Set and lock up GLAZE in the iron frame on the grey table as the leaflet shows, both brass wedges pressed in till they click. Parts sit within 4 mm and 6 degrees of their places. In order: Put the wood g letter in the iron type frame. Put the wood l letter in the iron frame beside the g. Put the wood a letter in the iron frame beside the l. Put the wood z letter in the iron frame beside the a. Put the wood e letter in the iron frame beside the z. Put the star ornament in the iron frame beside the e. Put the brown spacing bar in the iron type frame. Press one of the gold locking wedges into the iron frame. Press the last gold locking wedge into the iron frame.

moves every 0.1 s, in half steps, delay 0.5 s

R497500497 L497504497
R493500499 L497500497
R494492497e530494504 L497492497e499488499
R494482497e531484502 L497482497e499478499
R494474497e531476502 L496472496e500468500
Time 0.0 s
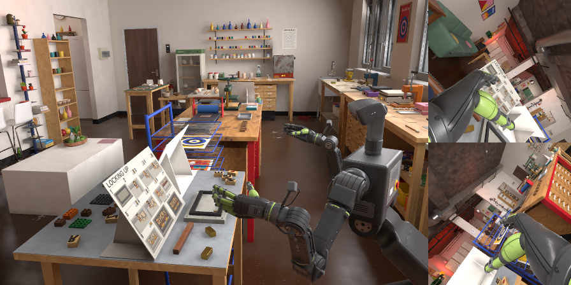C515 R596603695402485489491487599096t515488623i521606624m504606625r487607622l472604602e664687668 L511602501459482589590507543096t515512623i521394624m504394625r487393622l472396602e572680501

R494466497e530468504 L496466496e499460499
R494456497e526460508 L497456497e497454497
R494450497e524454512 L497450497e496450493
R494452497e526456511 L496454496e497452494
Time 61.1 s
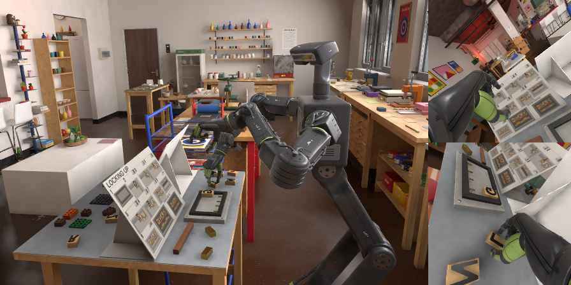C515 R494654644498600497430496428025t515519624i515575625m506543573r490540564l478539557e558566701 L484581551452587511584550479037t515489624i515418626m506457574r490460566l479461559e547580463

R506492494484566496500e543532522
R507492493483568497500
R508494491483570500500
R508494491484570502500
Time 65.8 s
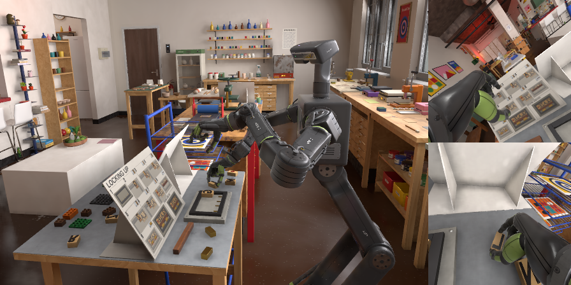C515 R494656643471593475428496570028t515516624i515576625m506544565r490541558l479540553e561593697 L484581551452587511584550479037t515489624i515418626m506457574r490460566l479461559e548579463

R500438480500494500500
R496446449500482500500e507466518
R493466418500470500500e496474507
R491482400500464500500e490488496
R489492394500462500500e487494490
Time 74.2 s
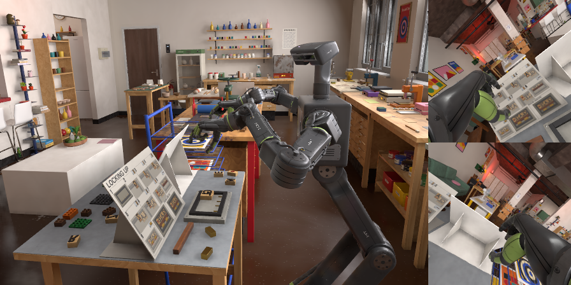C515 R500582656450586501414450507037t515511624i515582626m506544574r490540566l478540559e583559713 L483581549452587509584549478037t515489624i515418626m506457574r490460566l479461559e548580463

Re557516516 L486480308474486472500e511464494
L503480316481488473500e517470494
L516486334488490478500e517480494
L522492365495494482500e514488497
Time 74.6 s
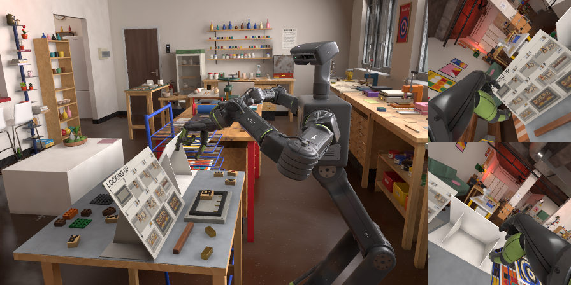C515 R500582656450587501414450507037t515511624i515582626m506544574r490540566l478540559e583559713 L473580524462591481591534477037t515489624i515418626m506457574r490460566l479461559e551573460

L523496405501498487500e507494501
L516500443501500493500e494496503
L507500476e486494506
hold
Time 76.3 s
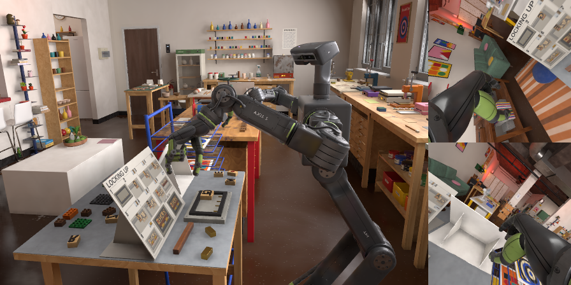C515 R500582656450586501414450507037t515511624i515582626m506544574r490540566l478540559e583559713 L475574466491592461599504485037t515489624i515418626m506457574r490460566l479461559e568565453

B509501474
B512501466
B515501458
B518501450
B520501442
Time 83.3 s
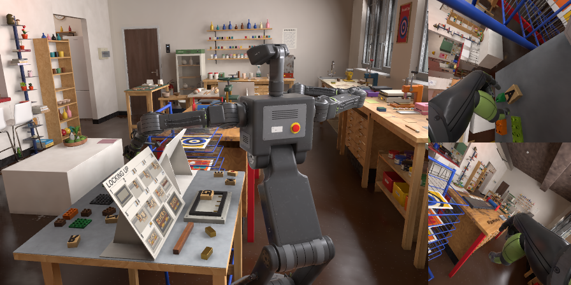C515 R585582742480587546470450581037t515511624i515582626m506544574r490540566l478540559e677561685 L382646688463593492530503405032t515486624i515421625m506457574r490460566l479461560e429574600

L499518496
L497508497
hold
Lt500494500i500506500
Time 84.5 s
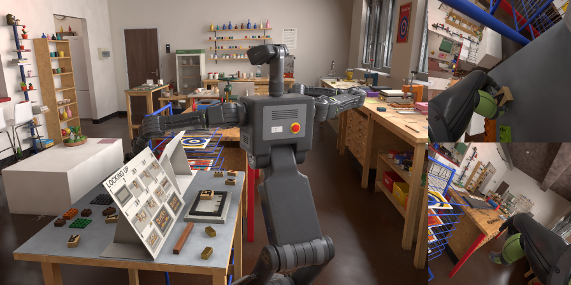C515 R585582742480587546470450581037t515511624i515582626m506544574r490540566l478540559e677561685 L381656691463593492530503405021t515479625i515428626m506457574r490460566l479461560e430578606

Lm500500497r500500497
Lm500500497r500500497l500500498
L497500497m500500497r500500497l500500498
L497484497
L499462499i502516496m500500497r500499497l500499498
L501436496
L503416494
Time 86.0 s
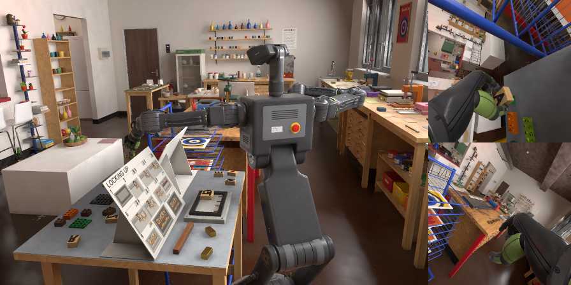C515 R585582742480587546470450581037t515511624i515582626m506544574r490540566l478540559e677561685 L383628689463592492530504405019t515477624i516431625m506456563r490459557l478459551e430571597

L538400492499502499500
L538410495497502500500
L530432495
L518458498
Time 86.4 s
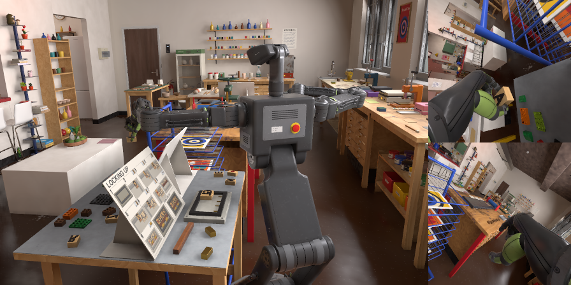C515 R585582742480587546470450581037t515511624i515582626m506544574r490540566l478540559e677561685 L388603686463592492529504404019t515477624i516431625m506455562r490457556l478459551e431567591

L506480497
L500496497
hold
hold
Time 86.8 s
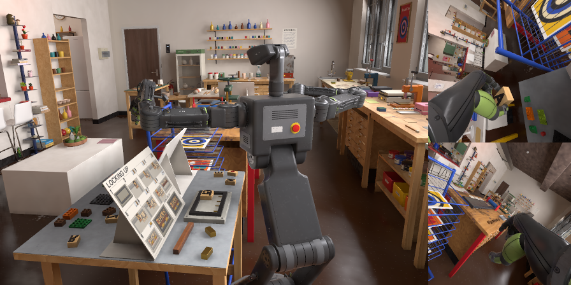C515 R585582742480587546470450581037t515511624i515582626m506544574r490540566l478540559e677561685 L397582685462592492528503404019t515477624i516431625m506455562r490457556l478459551e430566592

hold
hold
hold
hold
Lt503482496
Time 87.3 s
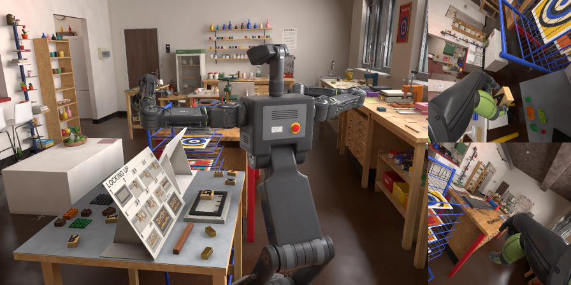C515 R585582742480587546470450581037t515511624i515582626m506544574r490540566l478540559e677561685 L398578685462592491528502404019t515477624i516431625m506455562r490457556l478459551e430565594

L499504496
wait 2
B500499502
B498498508
B496496517
Lt501483496 B494493526
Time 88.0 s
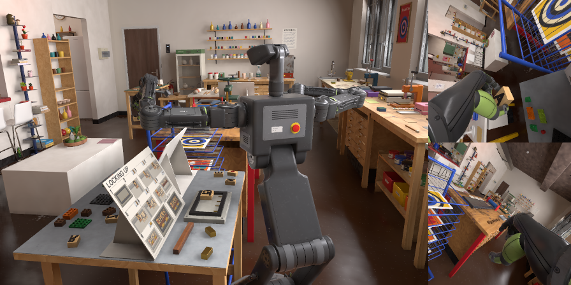C515 R585582742480587546470450581037t515511624i515582626m506544574r490540566l478540559e677561685 L399578685462592491528502404019t516477624i516431625m506455562r490457556l478459551e430565594

B493491534
B491489542
B489486550
B488484557
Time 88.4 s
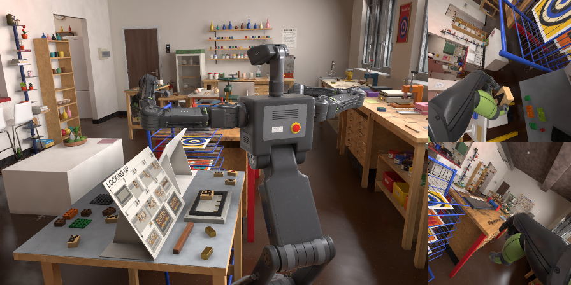C515 R584582742479587545469450581037t515511624i515582626m506544574r490540566l478540559e677561686 L398578683463592490530502405019t516477624i516430625m506455562r490457556l478459551e431565592

B487483563
B486481569
B485480573
B484478578
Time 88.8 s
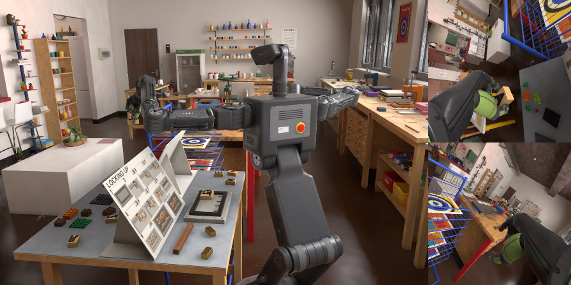C515 R575582741474587543460450577037t515511624i515582626m506544574r490540566l478540559e673561695 L396578662464592486540502408019t516477624i516430625m506455562r490457556l478459551e438565578

B483478580
Lt500483496 B483477582
B484477582
B484477583
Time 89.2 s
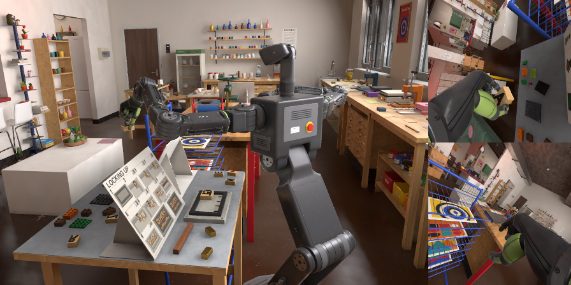C515 R558582738467587537446450568037t515511624i515582626m506544574r490540566l478540559e665561711 L399578625467592480557502418019t516477624i516430625m506455562r490457556l478459551e455565552

B483478582
L499504496 B483478579
B484479576
B486480572
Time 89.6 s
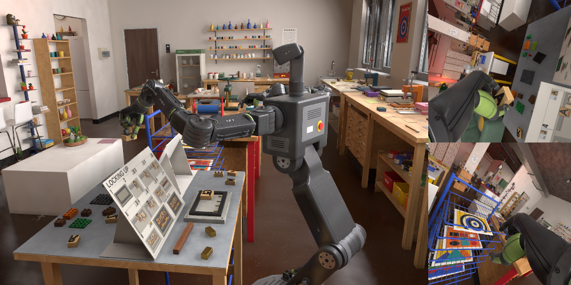C515 R540582729459587528431450553037t515511624i515582626m506544574r490540566l478540559e650561728 L413578582473592473575502434019t516477624i516430625m506455562r490457556l478459551e484565524

B487481567
B487483562
B488485554
B490487548
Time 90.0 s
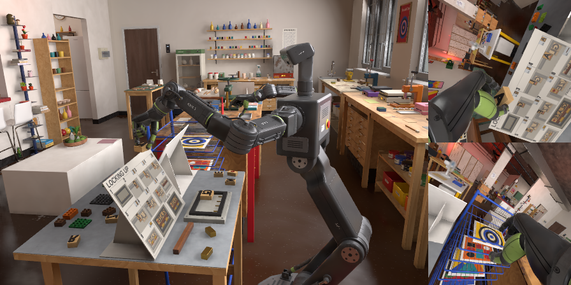C515 R524582717453587517420450534037t515511624i515582626m506544574r490540566l478540559e631561742 L436578543480592467589502454019t515477624i516430625m506455562r490457556l478459551e519565504

B492490540
B493494531
B495495522
B497496515
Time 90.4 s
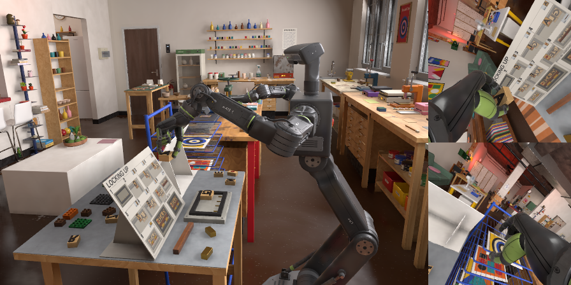C515 R513582704451587508415450518037t515511624i515582626m506544574r490540566l478540559e612561750 L461578516487592464596502473019t515477624i516430625m506455562r490457556l478459551e552565494

hold
hold
hold
hold
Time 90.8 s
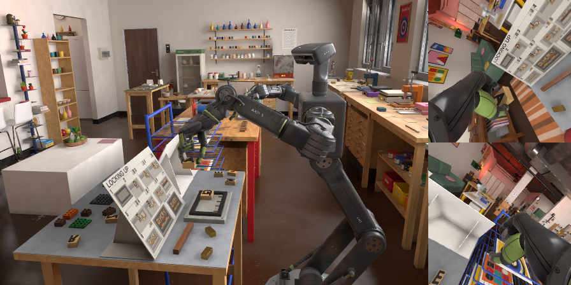C515 R510581693450586502414450508037t515511624i515582626m506544574r490540566l478540559e601561753 L479579501491592463599503484019t515477624i516430625m506455562r490457556l478459551e570565492

hold
hold
hold
L502504521
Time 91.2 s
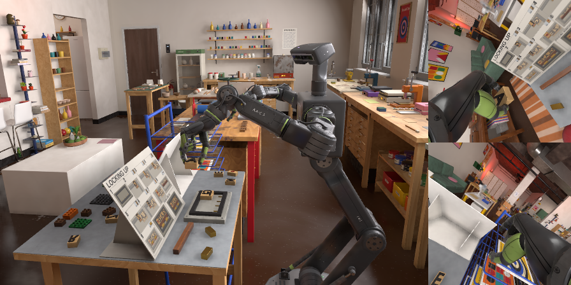C515 R507583694450587501413450507037t515511624i515582626m506544574r490540566l478540559e599562754 L480579501492592462599502485019t515477624i516430625m506455562r490457556l478459551e573565492

L505514541500498500500
L505526566500494500500
L504536588500494500500
L504542605500494500500
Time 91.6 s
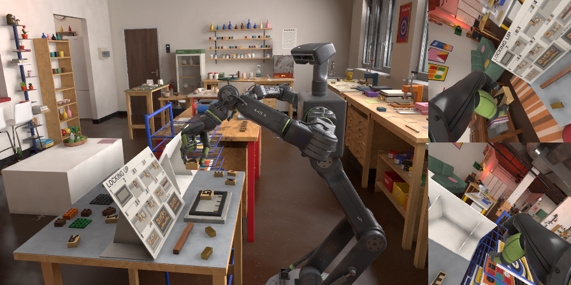C515 R508582693450587501414450507037t515511624i515582626m506544574r490540566l478540559e599562754 L481579500492592462599502485019t515477624i516430625m506455562r490457556l478459551e573565492

L504544610500492500500
L504544610500492500500
L506544609500492500500
L506546612500492500500e430508541
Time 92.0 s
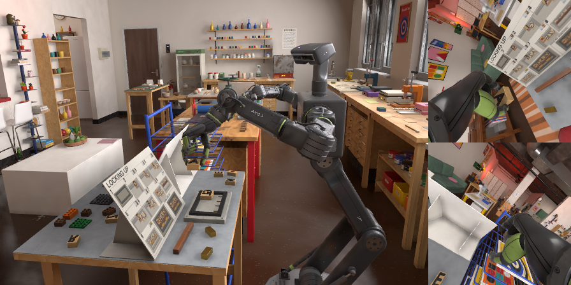C515 R508582693450587501414450507037t515511624i515582626m506544574r490540566l478540559e599562754 L481584511493592462599502488019t515477624i516430625m506455562r490457556l478459551e571565493

L506546612500494500500
L504544610500494500500
L504548607500492500500
L504550607500492500500
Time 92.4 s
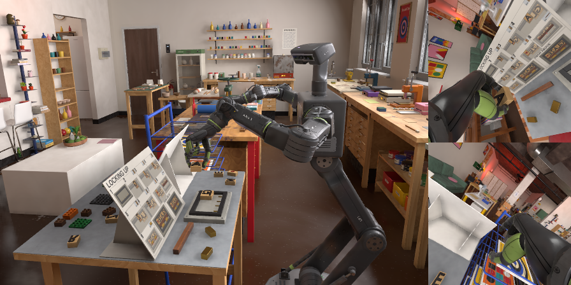C515 R508582694450587501414450507037t515511624i515582626m506544574r490540566l478540559e599562754 L481594534495592462600503493019t515477624i516430625m506455562r490457556l478459551e562568497

L504550607500494500500
L506548606500494500500
L506550606500494500500e445528597
L506552606501494501500e453528600
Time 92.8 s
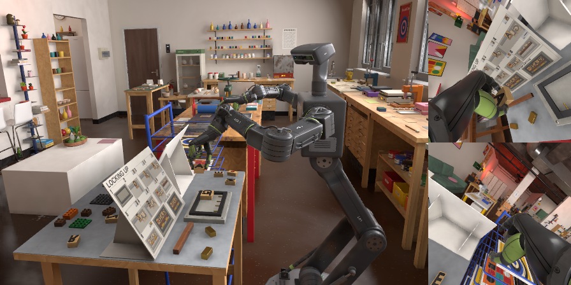C515 R508582694450587501414450507037t515511624i515582626m506544574r490540566l478540559e599562754 L482604558497592462600502498019t515477624i516430625m506455562r490457556l478459551e546571507

L506552606500494503500e462530600
L504554605501492501500e470536605
L506554603500492500500e479534608
L504554605500494500500e487532611
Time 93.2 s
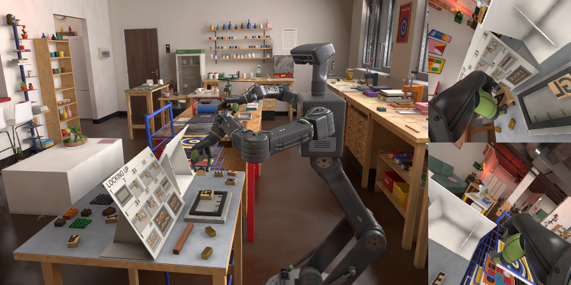C515 R508582694450587501414450507037t515511624i515582626m506544574r490540566l478540559e599562754 L482615581499592462600502504019t515477624i516430625m506455562r490457556l478459551e532577525

L504554605501494501500e496528610
L504552602501494501500
L506554600501494501500
L504550596501494501500
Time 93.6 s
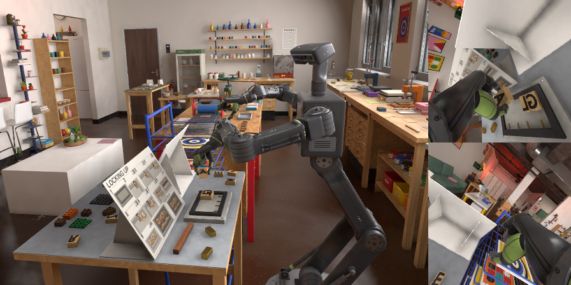C515 R508582694450587501414450507037t515511624i515582626m506544574r490540566l478540559e599562754 L483627605501593462600503510019t515477624i516430625m506455562r490457556l478459551e523584547

L506546586501494501500
L504534565
L502522541501498501500
L500520517
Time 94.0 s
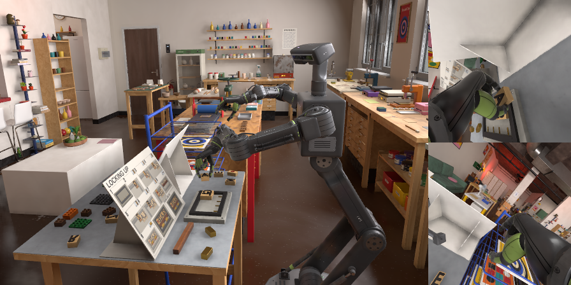C515 R508582694450587501414450507037t515511624i515582626m506544574r490540566l478540559e599562754 L483640628503592462599503514019t515477624i516430625m506455562r490457556l478459551e522590571

L501524501
L501522499
L501518499
L501516499
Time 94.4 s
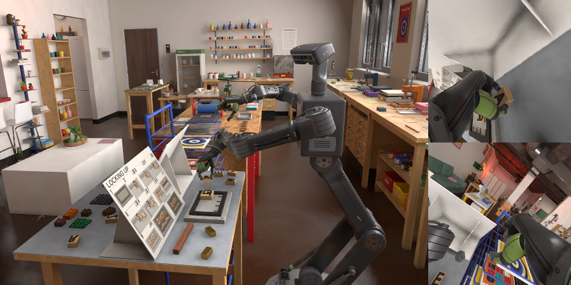C515 R508582694450587501414450507037t515511624i515582626m506544574r490540566l478540559e599562754 L484649645504592462598503518019t515477624i516430625m506455562r490457556l478459551e528595592

L501512496
L501510496
L501510496
L503510497
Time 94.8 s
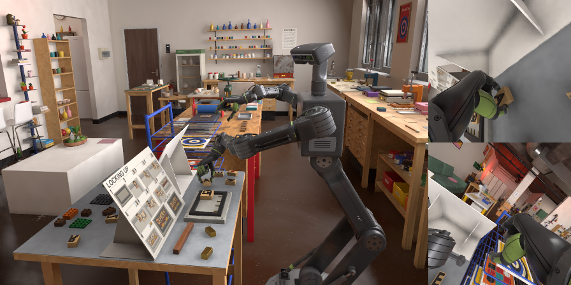C515 R508582694450587501414450507037t515511624i515582626m506544574r490540566l478540559e599561754 L484654646504593462598503519019t515477624i516430625m506455562r490457556l478459551e530597596

L503510497500500500500
L501510496
hold
hold
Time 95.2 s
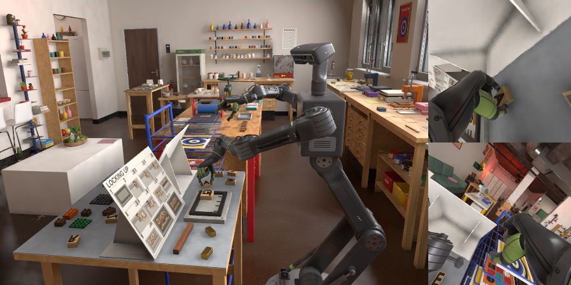C515 R508582694450587501414450507037t515511624i515582626m506544574r490540566l478540559e599562754 L484657646504593462598503518019t515477624i515430625m506455562r490457556l478459551e531598597

Lt504483496
hold
L501502496e499494501
L501500496t503487497i501513497
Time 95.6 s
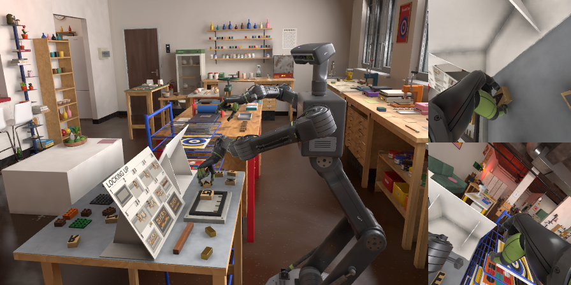C515 R508582694450587501414450507037t515511624i515582626m506544574r490540566l478540559e599562754 L484657647504593462598504518019t514477624i515430625m506455562r490457556l478459551e531599597

Lt501496499i501504499
Lt499501500i500499500
Lt499503500i500497500
Lt500504500i500495500
Lt501509500i500491500m500501505r500502504l500501501
L503498497t502510500m500502507r500501503l500502505
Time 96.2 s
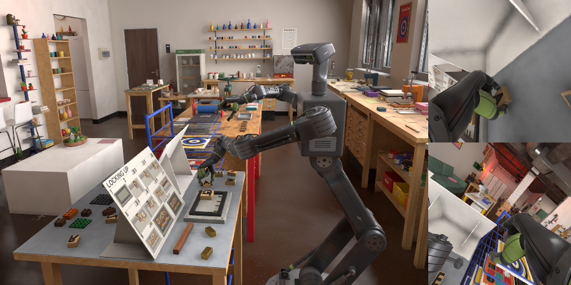C515 R508582694450587501414450507037t515511624i515582626m506544574r490540566l478540559e599561754 L484657646504593462598504518019t514477624i515431625m506455562r490457556l478459551e531598597

Li500496500m500501508r500502507l500501504
Lt503506500m500500506r500500504l500501503
Lm500500505r500500504l500500502
L503496497r500500502
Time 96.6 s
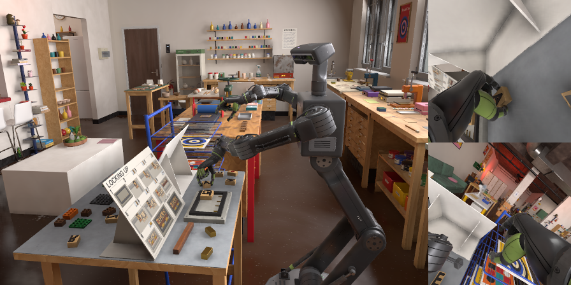C515 R508582694450587501414450507037t515511624i515582626m506544574r490540566l478540559e599561754 L484658646504593462598503518023t513479624i515427625m506455562r490457556l478459551e531598597

L503482497t502501501r500500502l501500502
L501466499501502501500t502507500i500493500r500500502
L501452496508516500500t500504500r500500502l500500502
L501446490517534497500t499502500i500495500r500501501l500500502
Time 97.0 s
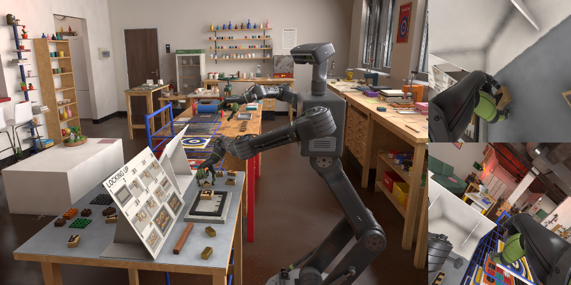C515 R508582694450587501414450507037t515511624i515582626m506544574r490540566l478540559e599561754 L484658646504593462598503518035t514488624i515420625m506456571r490459562l478460555e531598597

L501460484524548493500
L503480486528556491500e479494390
L503490486530560492500e489498391
L501490487531562491500e497500394
